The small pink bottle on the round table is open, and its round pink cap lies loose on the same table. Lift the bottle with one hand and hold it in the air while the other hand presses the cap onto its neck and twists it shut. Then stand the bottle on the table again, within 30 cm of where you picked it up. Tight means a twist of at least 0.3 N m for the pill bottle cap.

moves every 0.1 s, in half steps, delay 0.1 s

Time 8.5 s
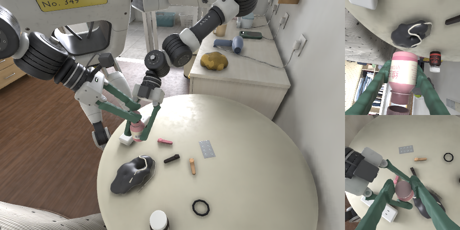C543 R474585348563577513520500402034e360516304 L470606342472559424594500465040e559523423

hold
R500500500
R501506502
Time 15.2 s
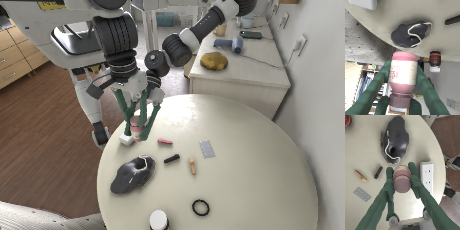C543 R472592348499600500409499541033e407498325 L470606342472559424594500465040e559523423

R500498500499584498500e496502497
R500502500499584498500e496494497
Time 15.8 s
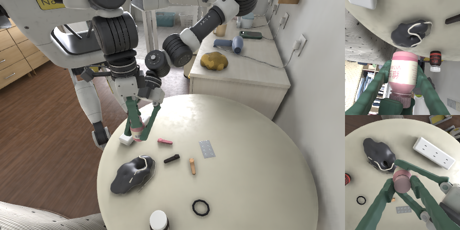C543 R472592348499600500484500599033e407495326 L470605342471559424593500464040e559522423

R501496497500544500500e503468514
R500500496498530501500
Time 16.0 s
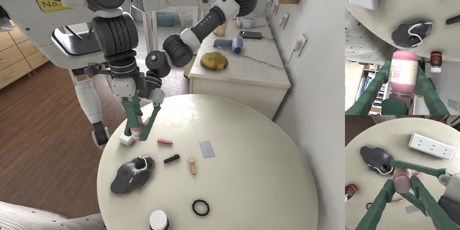C543 R472593348500600500499500600033e407491327 L470606342471559425593500464040e559523423

R499500494497518499500e500488504
R498500492497514499500
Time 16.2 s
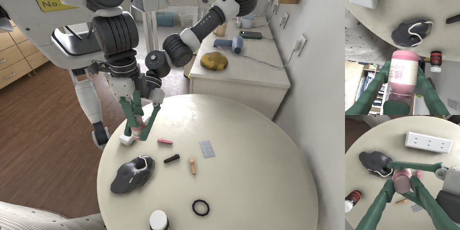C543 R472592349499600501515499599033e407490328 L470605342471559424593500464039e559523423

R498500492496514502500
R499500494496514502500
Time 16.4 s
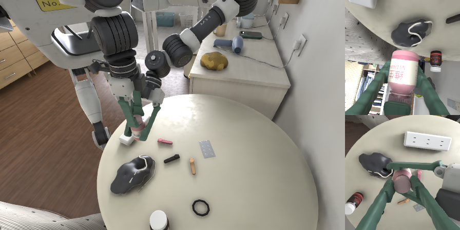C543 R472592349500600501519499598033e407488328 L470605342471559424593500464039e559522423

R500500496496512500500
R499500494496512500500
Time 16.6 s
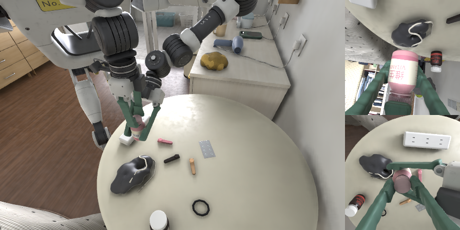C543 R472592349499600501524499597033e407489328 L470605342471559424593500464039e559522423

R499500494498512501500
R499500494498512501500
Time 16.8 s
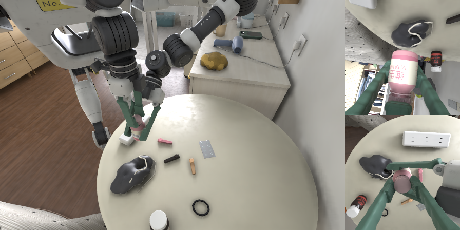C543 R472592349500600501527499596033e407489328 L470605342471559425593500464039e559522423

R499500494496512500500
R500500496496512500500
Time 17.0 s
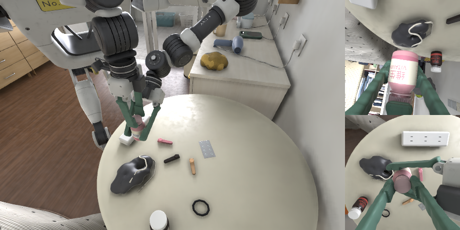C543 R472592349500600501530499595033e407490328 L470605342471559425593500464039e559522423

R500500496498510501500
hold
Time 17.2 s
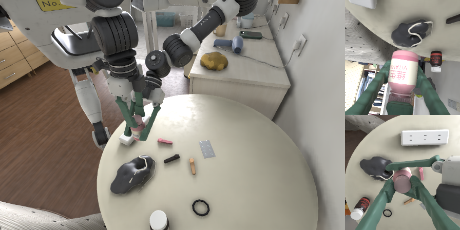C543 R472592349500600501534499594033e407490327 L470605342471559424593500464039e559522423

hold
R498500492494516501500e502494504
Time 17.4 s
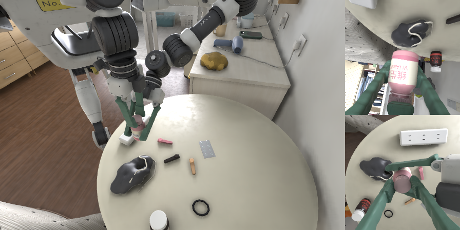C543 R472592349500600501535499594033e407490327 L470606342471559424593500464039e559523423

R498500492492530502500e505486509
R498500492494534501500e507480514
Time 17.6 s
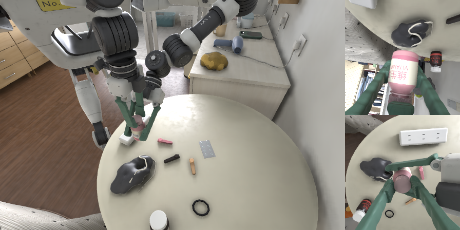C543 R472592348500600501539499592033e407490328 L470606342471559424593500464039e559523423

R497500490494532501500
R496500488495530503500
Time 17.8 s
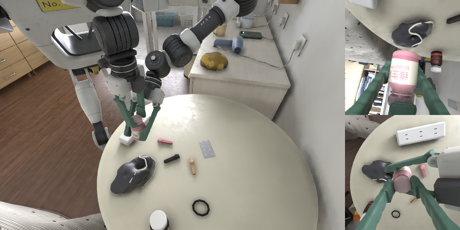C543 R472592349500600500550500587034e408488329 L470606342470559424593501464039e559523423

R494500489495524503500
R497500490495514503500
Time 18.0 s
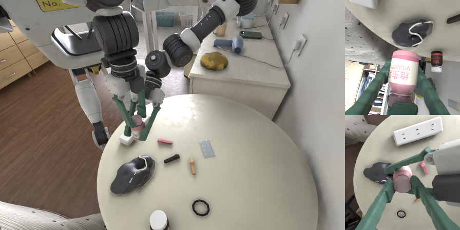C543 R472592348499600499558501582034e408488329 L470605342470559425593501464039e559522423

R498500492496508502500
hold
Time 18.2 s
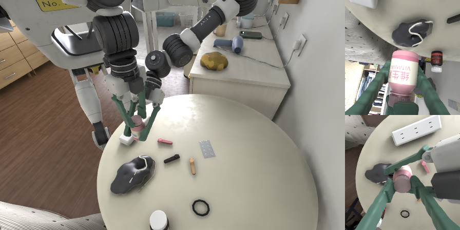C543 R472592348499600499561501579034e408488329 L470605342470559425593501464039e559522423

R495500491
hold
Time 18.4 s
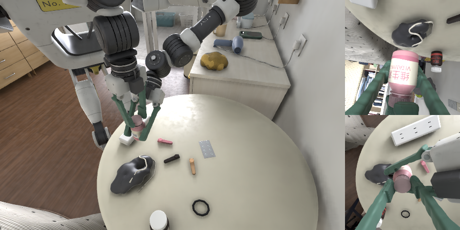C543 R472592348499600499562501578033e408488329 L470605342470559425593501464039e559522423

hold
hold
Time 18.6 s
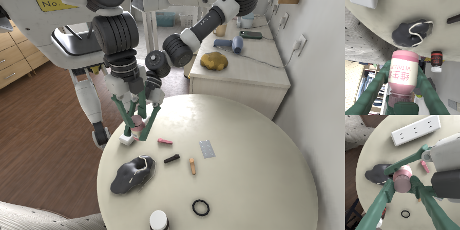C543 R472592348500600499562501578033e408488328 L470605342470559425593501464039e559522423

R500500500500500500500
hold
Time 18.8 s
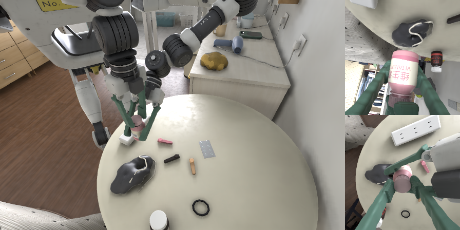C543 R472592348500600499562501578033e408488328 L470605342470559425593501464039e559522423

hold
hold
R500500500500500500500
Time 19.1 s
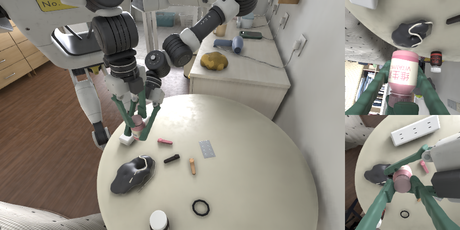C543 R472592349500600500562500579033e407489328 L470606342471559425593501464039e559522423

hold
hold
hold
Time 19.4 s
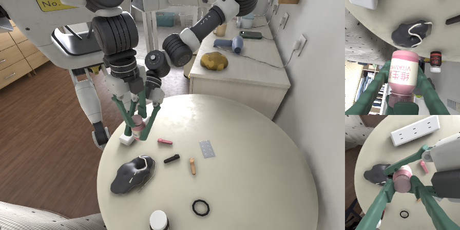C543 R472592349500600500561500579033e407489328 L470606342471559424594500465039e559522423

hold
R500500500500500500500
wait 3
R500500500500500500523
hold
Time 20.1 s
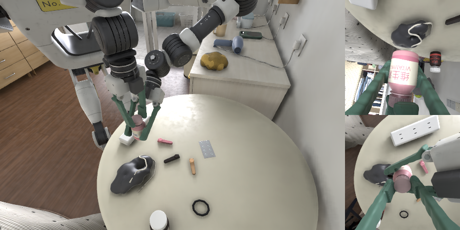C543 R472592349500600500561500579033e407489328 L470606342472559424594500465039e559522423

hold
hold
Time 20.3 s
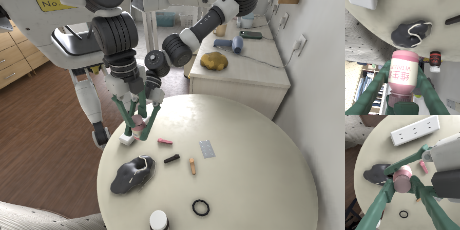C543 R472593349500600500561500579039e407489328 L470606342472559424594500465039e559522423

hold
hold
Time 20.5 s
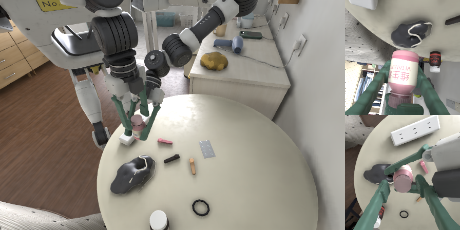C543 R472592349500600500561500579057e407489328 L470606342472559424594500465039e559523423

R499494498496502502500
R496482493495506503500
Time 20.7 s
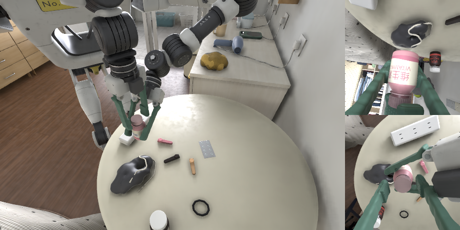C543 R472592349500600500561500579057e407489328 L470606342472559424594500465039e559523423

R489466488
R475452479498502501500
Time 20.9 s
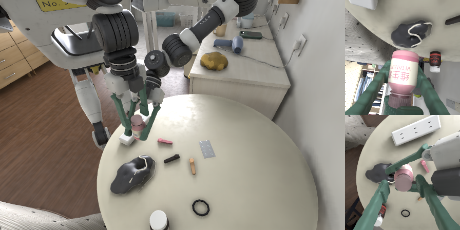C543 R472591348499600498563502578057e408488329 L470606342472559424594500465039e559523423

R455450470 L505500497
R437460461e436466473 L522500491500498500500
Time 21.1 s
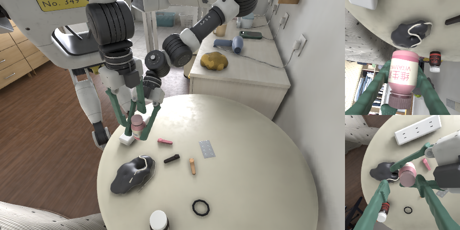C543 R470586346499600497563503577057e405484328 L470606342472559424594500465039e559523423

R426472453 L544500481500494500500
R425482451 L568502471500490500500
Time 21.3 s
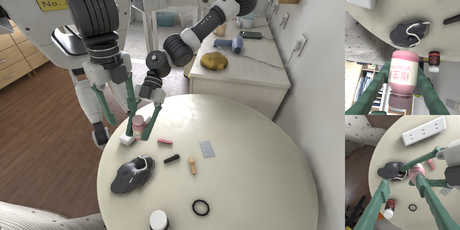C543 R463581342499600497563503577057e397481325 L472606342472559424594500466039e560522424

R429488456e431472480 L587502463498490501500
R439492462e442464492 L599502461497488499500
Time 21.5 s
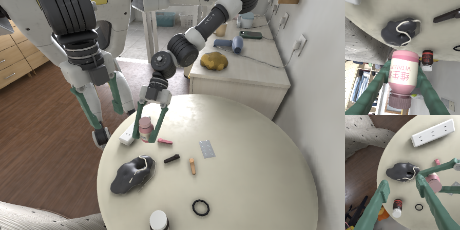C543 R456579338499600497563503577057e388479320 L477606339474559423595500468039e561521427

R453492470 L602500462499488498500
R466496479 L603502460500488500500
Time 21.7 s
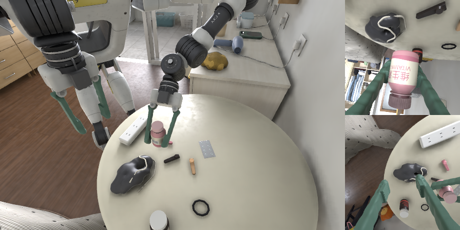C543 R449578333499600497563503577057e381475319 L487606335477558422596500472039e563520431

R478498484 L604502457500488500500
L602502458498486501500
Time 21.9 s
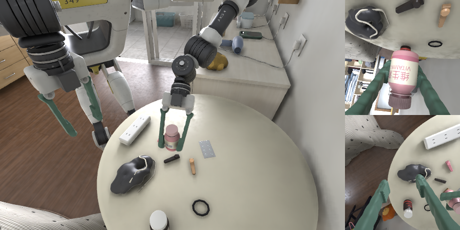C543 R444577330499600497563503577057e377475318 L499606331481558421597500476039e565518434

L603500460497486499500
L601500460497488499500
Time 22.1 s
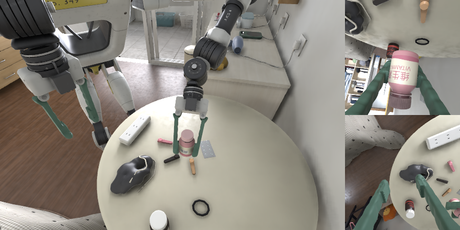C543 R442577329499600497563503577057e376475317 L513606325485558420598500482039e566517436

L601500460500488500500
R499500498 L602500458500486500500
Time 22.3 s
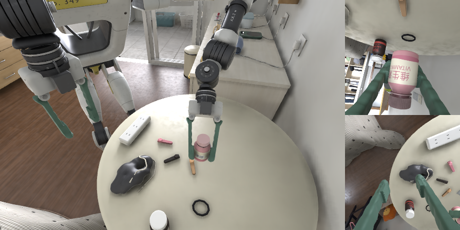C543 R442577329499600497563503577057e376474318 L521606322488557419599500485039e566517437

L602504458497486499500
L599512460497486499500
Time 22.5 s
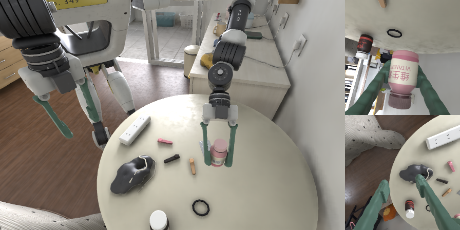C543 R442577329499600497563503577057e376474318 L533606317491557418599500490039e566517437

L593526462499486498500
L581552469500486500500
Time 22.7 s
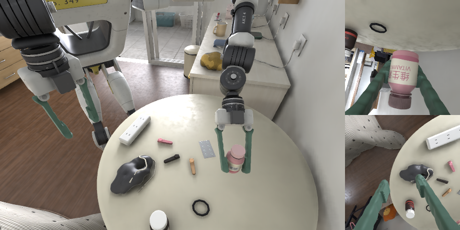C543 R442577329499600497563503577057e376474318 L547608311497556417600500496039e565519435

L560572477498486501500
L530578489497490499500
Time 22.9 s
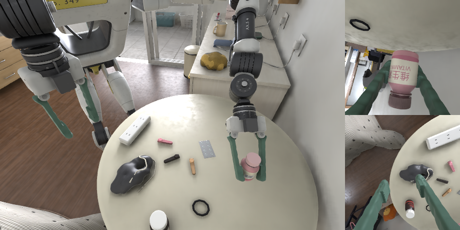C543 R442577329499600497563503577057e376474318 L556613308501556417600500501039e564523432

L508570498499492498500
L500552500499494498500
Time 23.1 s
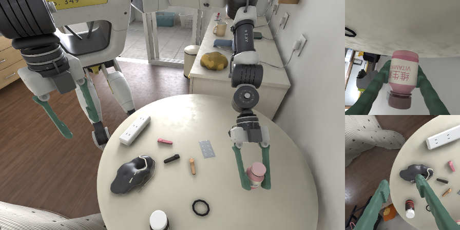C543 R442577329499600497563503577057e376474318 L560621306504556417600501505039e562529430

L497536499
L498528501500498500500
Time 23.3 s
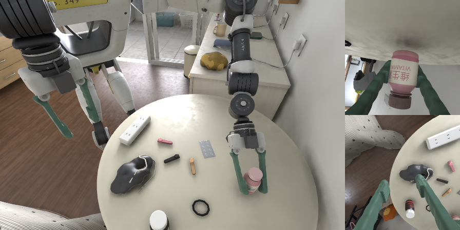C543 R442577329499600497563503577057e376474318 L560627306506555417600500507039e560534428

L498520501
hold
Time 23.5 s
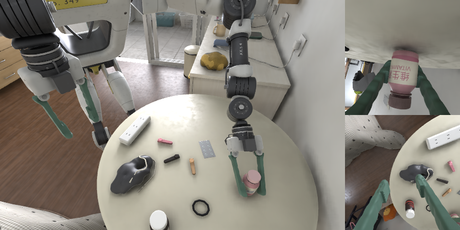C543 R442577329499600497563503577057e376474318 L560630306506555417600500508039e559536427

hold
hold
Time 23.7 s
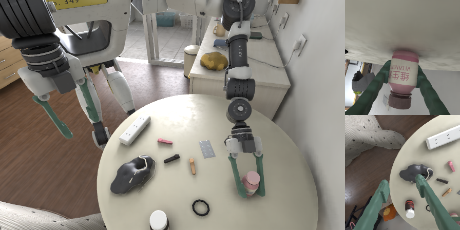C543 R442577329499600497563503577057e376474318 L560632306507555417600500508039e559537427

hold
L500502500500500500540
L500502500500500500540
L500502500500500500540
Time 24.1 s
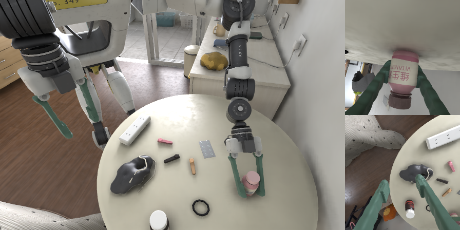C543 R442577329499600497563503577057e376474318 L560632306507555417600500508039e559537427

L500502500500500500540
L500498500500500500537
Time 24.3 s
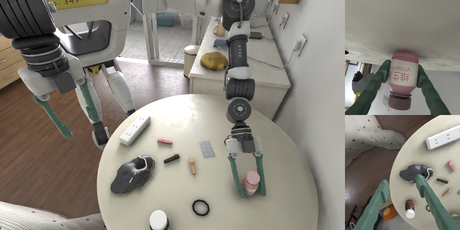C543 R442577329499600497563503577057e376474318 L560632306507555417600500508054e559537427

hold
hold
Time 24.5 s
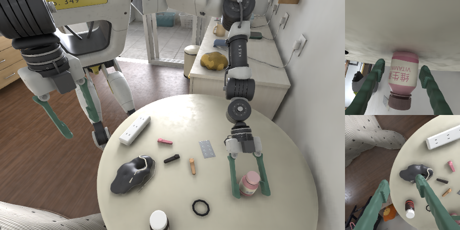C543 R442577329499600497563503577057e376474318 L560632306507555417600500508075e559537427

hold
hold
L500494509
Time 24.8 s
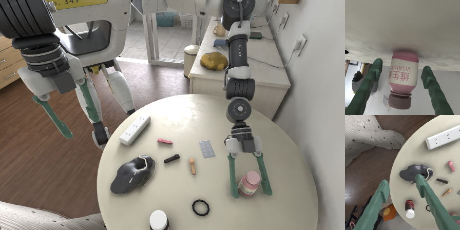C543 R442577329499600497563503577057e376474318 L560632306507555417600500508085e559537427

L499484523
L498470544
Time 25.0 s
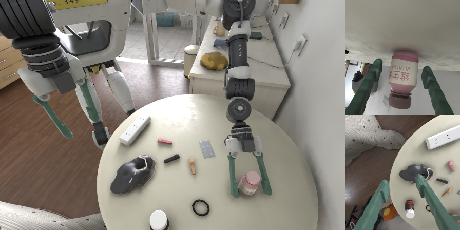C543 R442577329499600497563503577057e376474318 L560632306507555417600500508085e559536428

L496458561
L495446568
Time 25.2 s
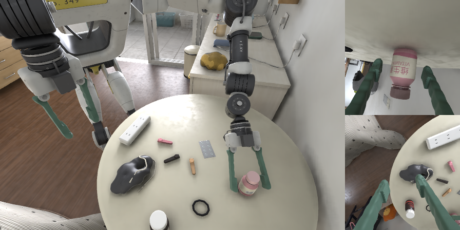C543 R442577329499600497563503577057e376474318 L560629310507555417600500508085e562533432

L495440568
L495442559
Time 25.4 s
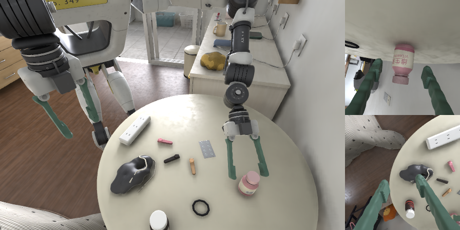C543 R442577329499600497563503577057e376474318 L559622319507555417600500508085e566528439

L495448546
L496460531
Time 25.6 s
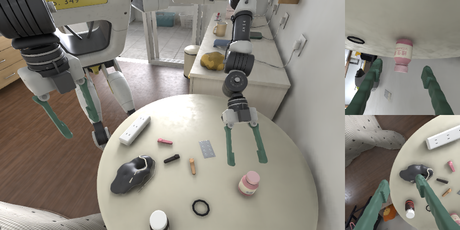C543 R442577329499600497563503577057e376475318 L559616326507555417600500508085e569523447

L500474521
L501488511
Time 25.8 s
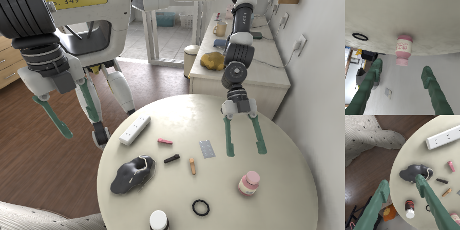C543 R442577329499600497563503577057e376474318 L558611330507555417600500508085e570520452

L500496504
hold
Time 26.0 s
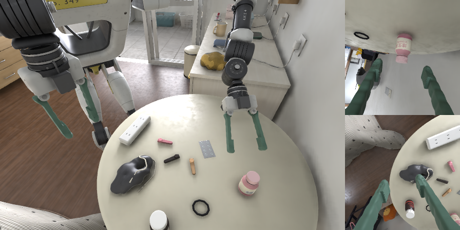C543 R442577329499600497563503577057e376475318 L558609331507555417600500508085e571519454

L499500498
hold
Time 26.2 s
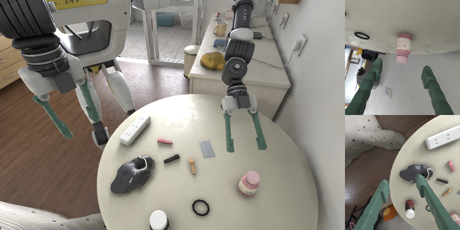C543 R442577329499600497563503577057e376474318 L558609331507555417600500508085e571519454

hold
hold
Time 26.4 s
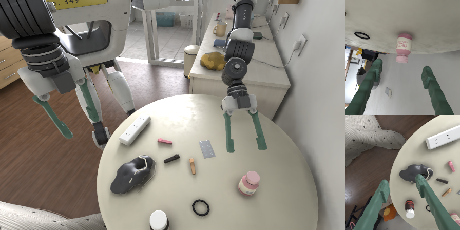C543 R442577329499600497563503577057e376474318 L558609331507555417600500508085e571519454

hold
hold
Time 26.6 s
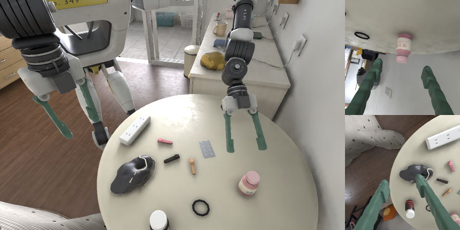C543 R442577329499600497563503577057e376474318 L558609331507555417600500508085e571519454

hold
hold
